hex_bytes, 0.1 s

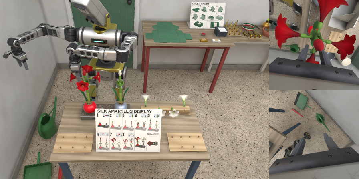R -816 985 1282, 0 100 0, -83 0 55, 64. L -334 885 1053, 6 100 -4, 3 -4 -100, 38. Base. Camera 1254, 2 68 73, 100 -3 0

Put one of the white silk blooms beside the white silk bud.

8008008008008008006B3804805752800800800A87800800800
